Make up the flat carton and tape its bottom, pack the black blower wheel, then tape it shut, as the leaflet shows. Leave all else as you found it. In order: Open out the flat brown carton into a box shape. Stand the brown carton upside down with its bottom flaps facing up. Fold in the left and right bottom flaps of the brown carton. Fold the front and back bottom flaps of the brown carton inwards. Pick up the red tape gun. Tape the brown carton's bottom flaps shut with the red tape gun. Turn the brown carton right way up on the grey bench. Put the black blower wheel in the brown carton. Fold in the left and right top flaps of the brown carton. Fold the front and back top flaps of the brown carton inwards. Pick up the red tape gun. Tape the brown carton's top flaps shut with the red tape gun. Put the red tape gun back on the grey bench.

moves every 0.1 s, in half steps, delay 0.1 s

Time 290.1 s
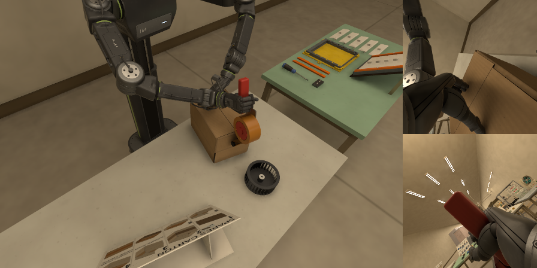C551 R554629398598484511505465406000t494523600i516525569m504525567r492522566l483524566e441624412 L525673434517590460590502543079t508505604i514413604m503414605r490413602l477415587e552597523

Lt505498501i504503501m500501500
R500500500505500504500
R500500500509500506500 Lt505498501
R502500499513500508500 Lt505499501i504502501m501499500
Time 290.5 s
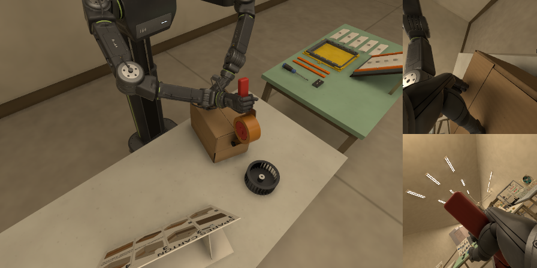C551 R554629398598484512505465406000t494522600i516525569m504525567r492522566l483524566e441624412 L525673434517590460590501543080t507506604i514413605m503415605r490413602l477415587e552597523

R502500499514500507500
R500500500512500507500 Lt505500501
R501500502i500500498 Li504501501m500499500
Ri500500497 Lt505501500
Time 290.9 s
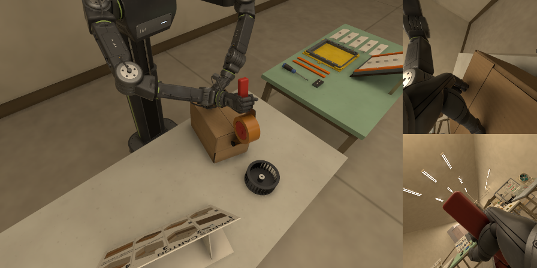C551 R554629397598486511506470405000t493521600i516525568m504525567r492522566l483524566e440624412 L525673434517590460590502543080t508506604i514413604m503415605r490413602l477415587e552597523

Ri500500496
hold
R501500502507500503500
R501500502512500504500i500500496
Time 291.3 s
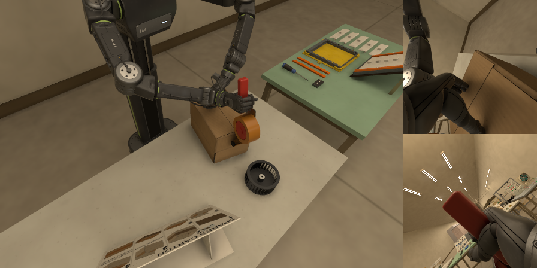C551 R554629398599487511506470405000t493521600i516525568m504525567r492522566l483525566e440624412 L525673434517590460590501543081t507506604i514412604m503414605r490413602l477415587e552597523

R501500502513500505500
R501500502513500505500
hold
hold
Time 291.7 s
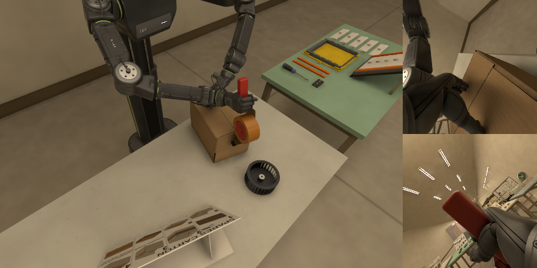C551 R554630398599488511507472404000t493521600i516525567m504525567r493522566l484525566e439624411 L525673434517590460590502543081t507506604i514412604m503414605r490413602l477415587e552597523

R501498502
hold
hold
R501500502511500502500
R501500502515500504500
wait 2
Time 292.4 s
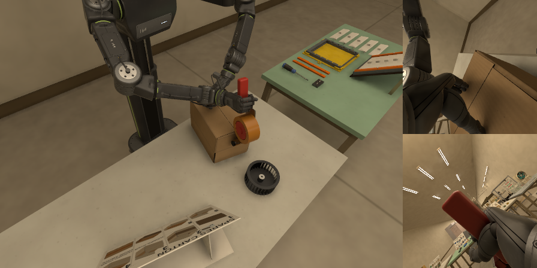C551 R554630397599489511507474404000t493520600i516525567m504525567r493522566l484525566e439624411 L525673434517590460590501543081t507506604i514412604m503414605r490413602l477415587e552597523

Ri500500496
hold
Ri500500495
hold
R502500499512502504500m501500494
R506498491516502506500
R509496484518502505500
R510490486516500506500
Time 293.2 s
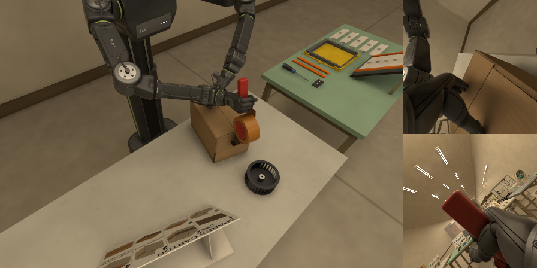C551 R554630397599489510507475403000t493520600i516525567m505525567r493523566l484525566e439624411 L525673434517590460590502543081t507506604i514412604m503414605r490413602l477415587e552597523

R506488491
hold
hold
hold
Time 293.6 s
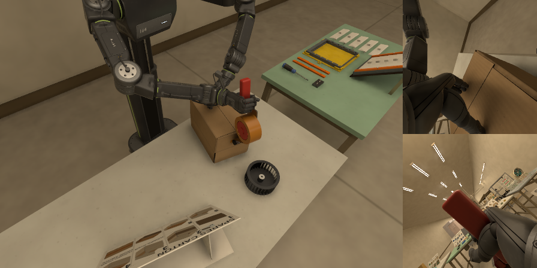C551 R555628395599490510508479403000t493520600i516525567m505525567r493523566l484525566e439623411 L525673434517590460590501543081t507506604i514412604m503414605r490413602l477415587e552597523

hold
R497482507507502503500
R493466514503502501500
R488454525499502498500e491480487
R485452532496500498500
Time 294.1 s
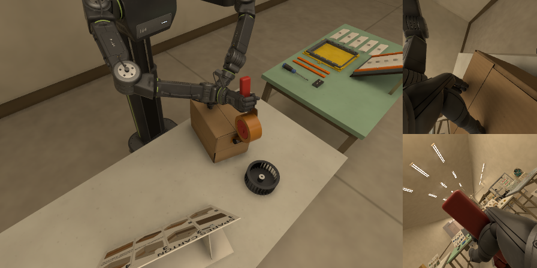C551 R555626396599489510507478403000t493520600i516525567m505525567r493523566l484525567e439622410 L525673434517590460590501543081t507506604i514412604m503414605r490413602l477415587e552597523

R483458538492500496500
R480462542489500495500
R478472546487500495500
R476480550486500493500
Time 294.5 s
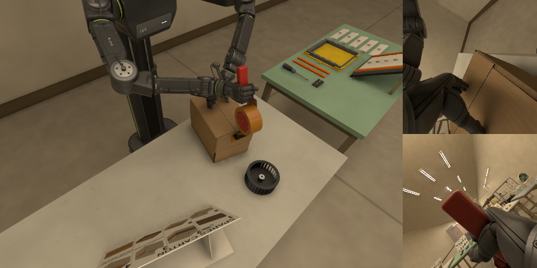C551 R552619401598486511506470405000t493520600i516525567m505525567r493523566l484526567e437620408 L525673434517590460590501543081t507506604i514412604m503414605r490413602l477415587e552597523

R474492554486500493500
R474498554484500491500e494512502
R474504554487500492500e497512502
R474508554488500493500e497512502
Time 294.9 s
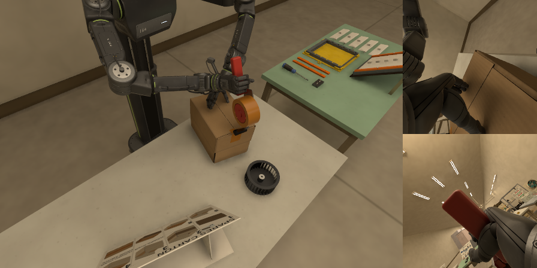C551 R548616410598483513505459409000t493520600i516525567m505525567r493523566l484525567e435622408 L525673434517590460590501543081t507506604i514412604m503414605r490413602l477415587e552597523

R476510553492500496500e496516505
R476510553492500496500e495516506
R474512551495500496500e496518508
R474512551495500496500e496520508
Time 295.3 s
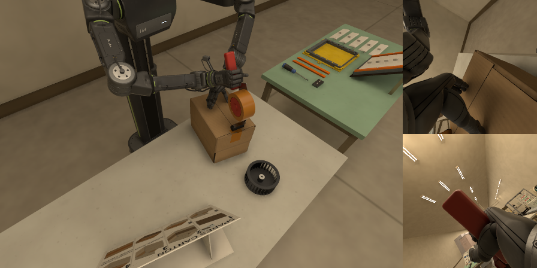C551 R544617419597481514503452412000t493520600i516525567m505525566r493522566l484525566e434623409 L525673434517590460590501543081t507506604i513412604m503414605r490413602l477415587e552597523

R473514552495500496500e493530512
R476512550495498496500e491538516
R482510534498500497500
R491508518
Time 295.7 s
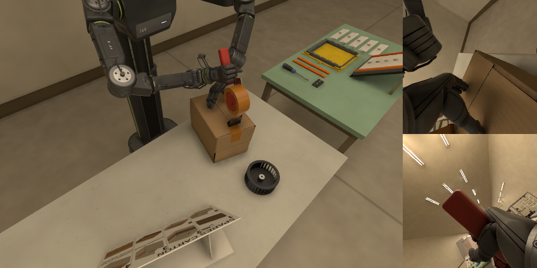C551 R540618428597479515502448415000t493520600i516525567m505525566r493523566l484525566e433627410 L525673434517590460590501543081t507506604i513412604m503414605r490413602l477415587e552597523

hold
hold
hold
hold
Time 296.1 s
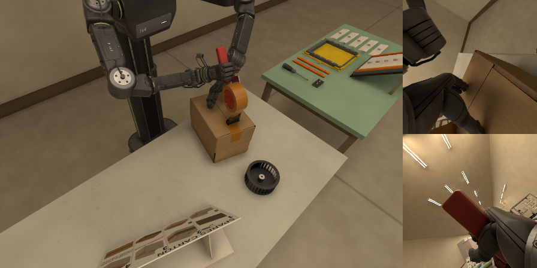C551 R539619430596478515501446416000t493520600i516525567m505525566r493522566l484525566e433629411 L525673434517590460590501543081t507506604i513412604m503414605r490413602l477415587e552597523

R495506503504498499500 L502490503i502502501
R490508510502498499500 L508464512503498498500t506502500i502501501m500499500r500499500
R484510516501500497500 L534446528t505503500m500498500l500498499
R482510520499500498500e491522511 L565440545i503499500r500498500
R480510524501500497500e490528514 L597456557
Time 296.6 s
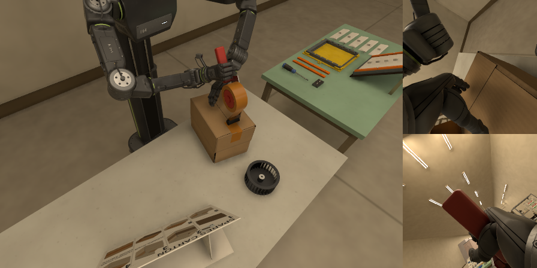C551 R538619432596478516501445417000t493520600i516525566m505525566r493523566l484525567e432630411 L528668436518590462590500544081t512508604i515414605m503412605r490412602l477414587e553593524

R483508524499500498500e489530515 L620476559
R483510524e489530515 L630492556
R483510524499500498500e490530517 L631498546
R478514532498498497500e487534521 L607500512
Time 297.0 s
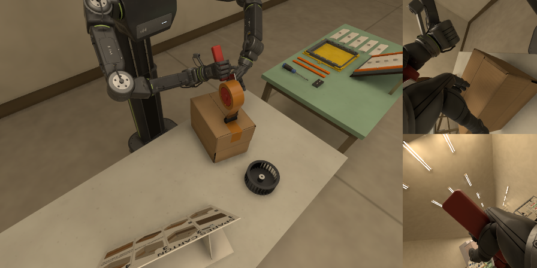C551 R535620436596477517500442419000t493520600i516525566m505525566r493523566l484525567e430634412 L547664445518590462590500543081t512509604i518412605m503412605r490411602l477413586e556595537

R475514541497498495500e490536524 L578500473
R472516548497500495500e490540528 L554500437
R470518552495500493500e488544532 L539500415
R468520556494500495500e488544532 L525498408
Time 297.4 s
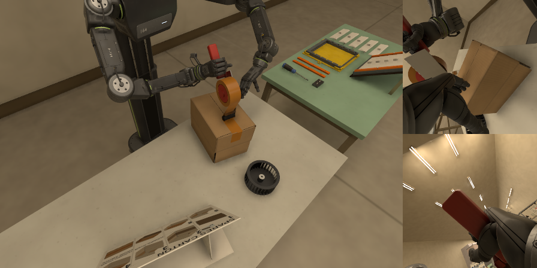C551 R532622442595476518499438422000t493520600i516525566m505525566r493523566l484525567e428639415 L561664442518591462590501543081t512509604i518412605m503412605r490411602l477413586e555599535

R469520557494500495500e488544535 L510498408
R468518560495500496500e486544536 L479498423
R470516562497498495500e489540537 L446498435
R470514562498498497500 L422498446
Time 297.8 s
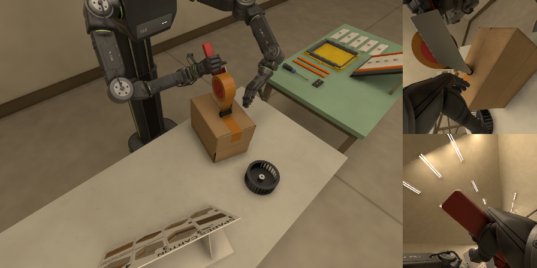C551 R527624451595474520497433426000t493520600i516525566m505524566r493523566l484525567e425645420 L562664428518591462590500543081t512509604i518412605m503412605r490411602l477413586e550602519

R470514562498498497500e489536537 L412498453
R470514562499500498500e485540542 L418502462
R470514562499500498500 L426506466
R468514560499500498500 L434510470
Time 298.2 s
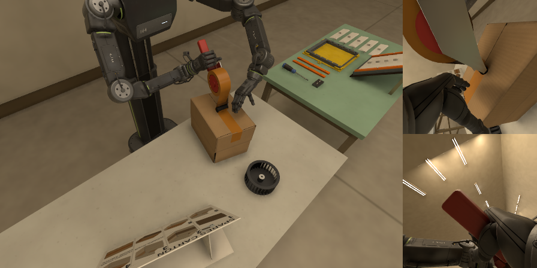C551 R522626461594473521496430429000t493520600i516525566m505524566r493523566l484525567e423650425 L550664420519591462590500544081t512509604i518412605m503412605r490411602l477413586e548601514

R470514562499500496500 L438512472
R470512562501498497500e491530540 L441512475
R470512562501498497500e486534546 L443514476
R470510562502498499500 L452516479
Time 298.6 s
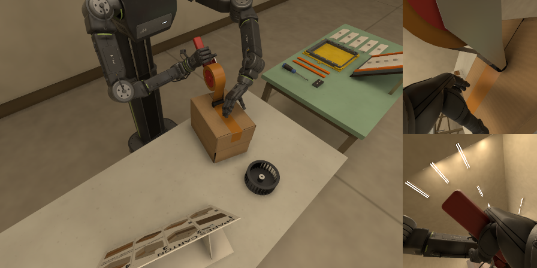C551 R518627471593472522494427432000t493520600i516525566m505524566r493523566l484525567e421655430 L540666416519591462590500544081t512509604i518412605m503412605r490411602l477413586e546600510

R470508562 L460520484
R470506562 L474524491
R471506564504500499500 L486528497
R471506564 L496530501
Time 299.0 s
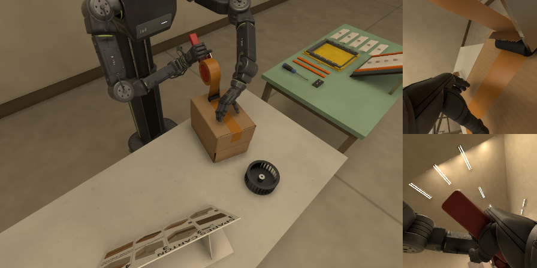C551 R513628480593471523494426433000t493520600i516525566m505524566r493523566l484525567e419659436 L534670413519591462590500544081t512509604i518412605m503412605r490411602l477413586e544602507

R471506564502500499500 L498528501
R470504562488498493500 L498522501
R470506559474498486500e498508518 L498520501
R474512551463498482500i500500495e501504509 L497520499i502503501
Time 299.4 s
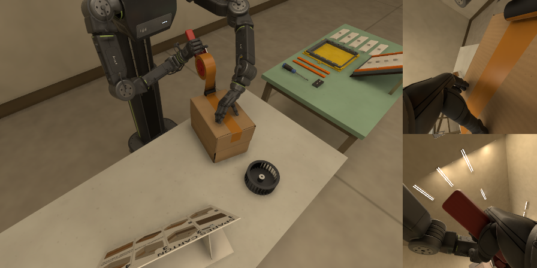C551 R509628489593471524493424435000t493520600i516525566m505524566r493522566l484525567e418662441 L534672413518590461590501544081t512509604i516410604m503412605r490411602l477413586e543605506

R477522545462500480500e504500502 Lt503500500
R484536533471500486500t500503500e507500503
R490546521482498491500r500500495e500504510 L501518497t505500500i504504502
R495538511491498497500t499503500m501500494
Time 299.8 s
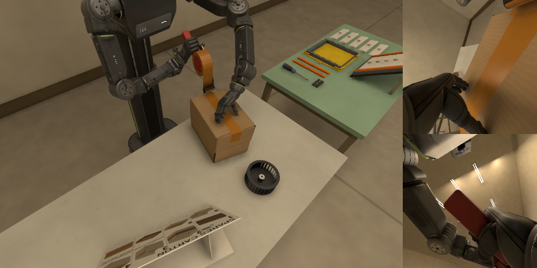C551 R504632498589466529484414451000t494520600i516525566m505525566r493522565l484524566e418662443 L534673413518590461590501544081t509509603i514410603m503412605r490411602l477413586e543605506

Lt506500501i504505502
Lt507500501i505505502
Li505506502
Lt507499501
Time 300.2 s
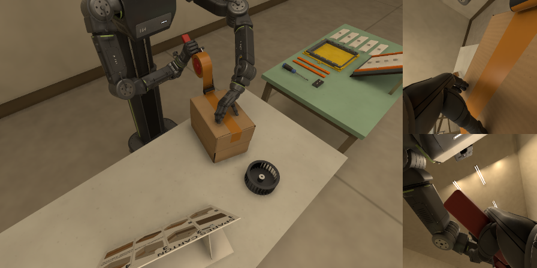C551 R504636499589466531484413453000t492519600i516525566m506524566r493522565l484524566e418663444 L534673413518590461590501544081t510509603i515410604m503412605r490411602l477413586e543605506

Lt505499501i505504502
R498504501 Lt503494502i503506502m500502500
R495512511504500502500e486514526 Li503505502
R496512508500500500500e484514526 Lt502496502i503504502m500501500
R503504491489500495500 Lt503497501
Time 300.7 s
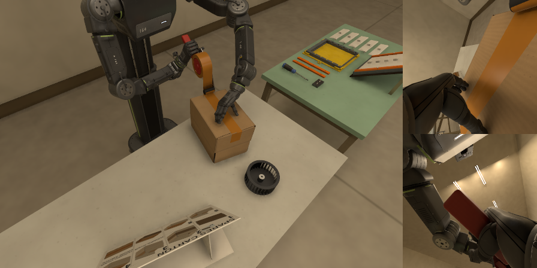C551 R504637500589466531484413453000t492519600i516525566m506524566r493522565l484524566e417663445 L534673413518590461590501544081t510509604i515410604m503413605r490411602l477413586e543605506

R509498477486500493500 Lt503498501i503504502
R511498473487500495500 Lt503499501m501499500
Li503503502
hold
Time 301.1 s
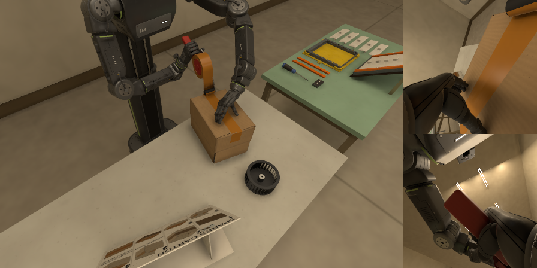C551 R504638498588466532482411457000t492519600i516525566m506524566r493522565l484524566e416664445 L534673413518590461590501544081t509509603i514410604m503413605r490411602l477413586e543605506

R499498498 Lt503499501
Lt503498501
R499498498496500498500 Lt503496501i503504501
Lt503497501
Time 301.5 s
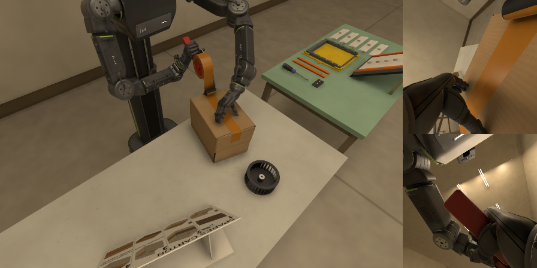C551 R505637498588466533481411458000t492519600i516525566m506524566r493522565l484524566e417663444 L534673413518590461590501544081t509509603i514410604m503413605r490411602l477413586e543605506

R496496505497500499500 Lt503498501i503503501
R489490520501500502500
R486488526506500505500
R489486522511500505500 Lt503496501
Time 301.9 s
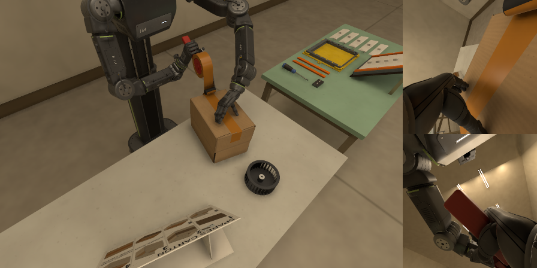C551 R504637500588466533481411458000t492519600i516525566m506524566r493522565l484524566e417664445 L533673413518590461590501544081t509510603i514411604m503414605r490411602l477413586e543605506

R494490509512500507500
R501498497514500507500 Lt503497501
R507504486516500509500 Lt503496501
R510508476518500509500
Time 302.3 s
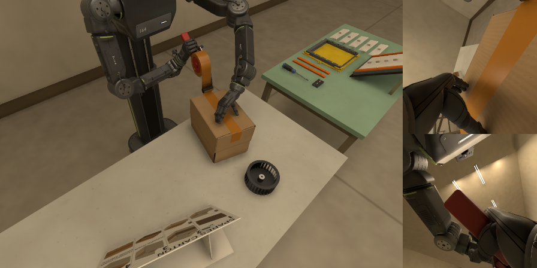C551 R503636501589466530485415450000t492519600i516525566m506524566r493522565l484524566e415665449 L533673413518590461590501544081t509510603i514411604m503413605r490411602l477413586e543605506

R510508476514500507500 Lt503497501
hold
Li503502501
R501500494 Lt504498501
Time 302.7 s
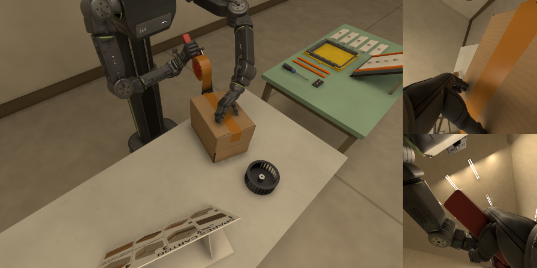C551 R504637498590467527488419443000t492519600i516525566m506524566r493522565l484524566e414666450 L533673413518590461590501544081t509510603i514411604m503413605r490411602l477413586e543605506

R499500496498500501500
hold
hold
R503500491
R507500486494500499500
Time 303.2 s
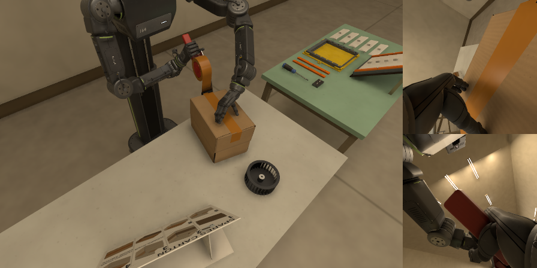C551 R504637498591468527488419443000t492519600i516525566m506524566r493522565l484524566e413666450 L534673413518590461590501544081t509510603i514410604m503413605r490411602l477413586e543605506

R507498486491500497500
R505498487484500494500
R502498492479500490500
R501498494476500490500
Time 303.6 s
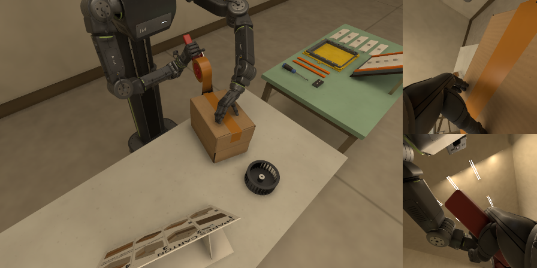C551 R505637496590467528487417446000t493519601i516526566m506524566r493522565l484523565e414665448 L534673413518590461590501544081t509510603i514410604m503413605r490411602l477413586e543605506

R501498497480500492500
hold
hold
hold
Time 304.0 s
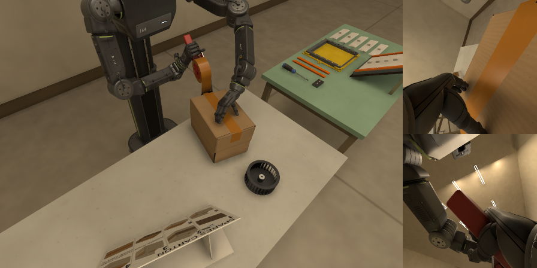C551 R505637497589466530484414452000t494519601i516526567m506524566r493522565l484523564e415664446 L534673413518590461590501544081t509510603i514410604m503413605r490411602l477413586e543605506

R501498497481498494500e514488478
R499498498473498489500
R499498498473498489500
hold
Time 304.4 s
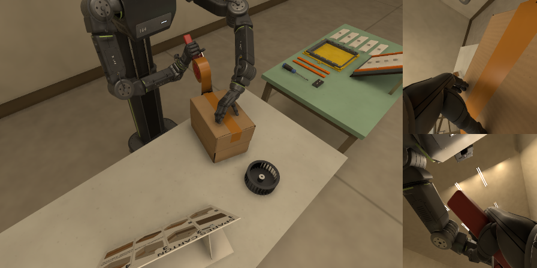C551 R505637497588466532482412455000t494519601i516526567m506525566r493522565l484523564e416664445 L534673413518590461590501544081t509510603i514410604m503413605r490411602l477413586e543605506

hold
hold
hold
R503512493
R503526493488500496500
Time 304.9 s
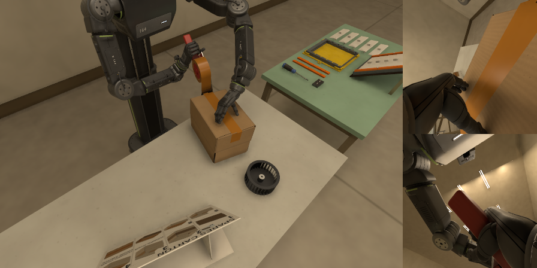C551 R505637497588465533480411459000t495518601i516527567m506525566r493522565l484522564e417663444 L534673413518590461590501544081t509510603i514410604m503413605r490411602l477413586e543605506

R503536493
R503536493e498504508
R505526487494498499500
R508514480498498501500
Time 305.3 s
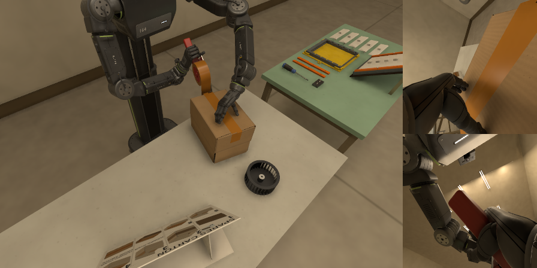C551 R505642497588465533480411460000t495518601i516527567m506525567r493522565l484522564e417664445 L534673413518590461590501544081t509510603i514410604m503413605r490411602l477413586e543605506

R513496469506498505500
R517482462513500508500
R520472455518500509500
R521466452520500511500
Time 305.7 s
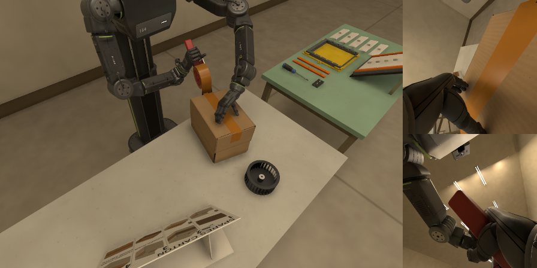C551 R507642493589466531484414452000t495518601i516526567m506525567r493522565l484522564e415665447 L534673413518590461590501544081t509510603i514410604m503413605r490411602l477413586e543605506

R522466451522500511500
R520468455521500513500
R515478465513500508500
hold
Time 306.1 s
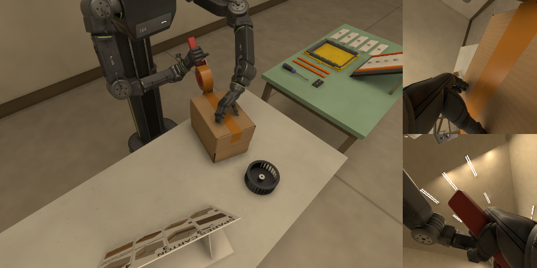C551 R510637486591469526490421439000t495518601i516526567m506525566r493522565l484523564e413665447 L534673413518590461590501544081t509510603i514410604m503413605r490411602l477413586e543605506

R502494489
R501498494496500498500
hold
hold
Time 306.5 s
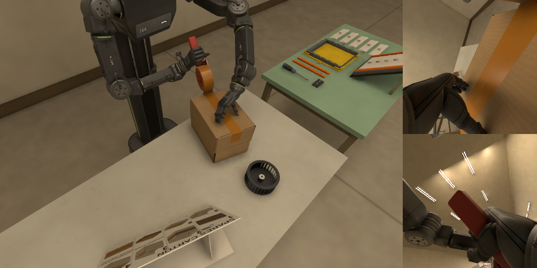C551 R511636485592469525491423437000t495518601i516526567m506525566r493522565l484523564e413665447 L534673413518590461590501544081t509510603i514410604m503413605r490411602l477413586e543605506

hold
R497466502509500506500 L503476501t504499501i502502501
R496434508523500513500e485512532 L508438504t504500501m501498500
R496404501527500515500e487514538 L528408517i502501500r500499500l500499499
R496394491523500513500e494510531 L548396535t501501500i502499500m500498500
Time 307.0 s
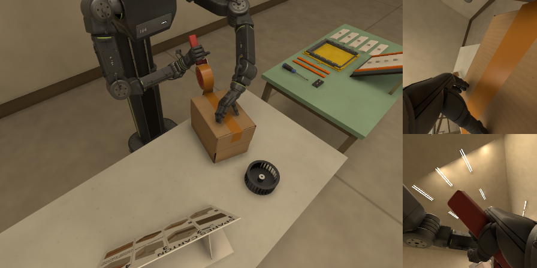C551 R511634485592470524492425434000t494518601i516526567m506525566r493522565l484523564e412666449 L534672413518591461590501544081t511510603i515411604m503413605r490411602l477413586e544603506

R488396472516500509500e493504514 L567400551
R480404453513500505500e487500499 L580408557
R472412437511500505500e480498489 L586412555
R467422433511500505500e480496485 L585420551
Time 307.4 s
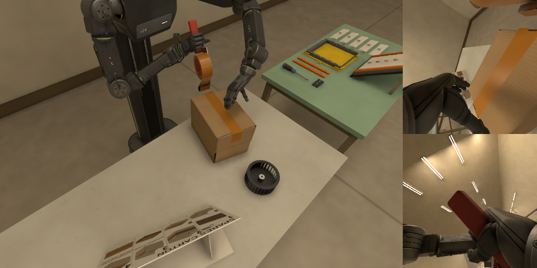C551 R510616481595474519498435424000t494518601i516526567m506525566r493522565l484523564e410667453 L544655419519590462590500544081t513510603i518411604m503410605r490410602l477415587e549594514

R471444450 L561442536
R480466475 L532464522
hold
hold
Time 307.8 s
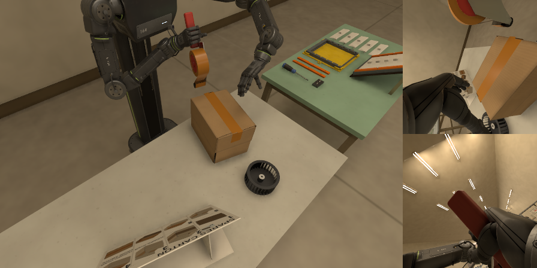C551 R506607472595475518500439421000t494518601i516526567m506525566r493522565l484523564e407667452 L555644426518590462590500544081t513510603i518411604m503410605r490410602l477415587e552589521

hold
hold
L497500502
hold
R497500499
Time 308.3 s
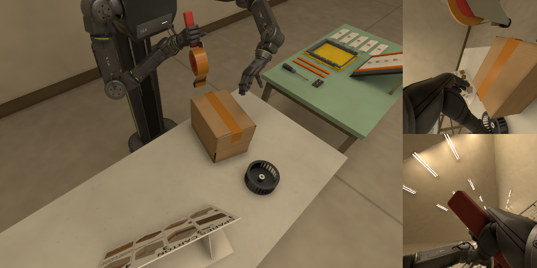C551 R506606472595475518499439421000t494518601i516526567m506525566r493522565l484523564e407667452 L555644426518591462590500544081t513510603i518411604m503410605r490410602l477415587e552589521

R497502499
hold
hold
hold
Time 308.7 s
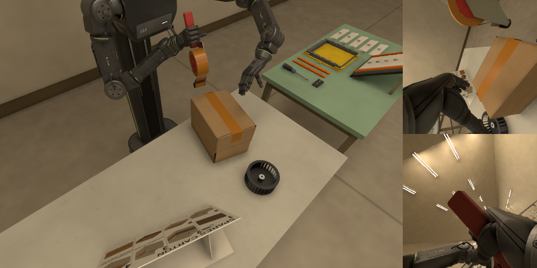C551 R506607472595475518499439420000t494518601i516526567m506525566r493522565l484523564e407667451 L555644426518591462590500544081t513510603i518411604m503410605r490410602l477415587e552589521

hold
R484490462470508489500
R470486424444514478500
R455498388425514479500
R448522374423510490500e409394335
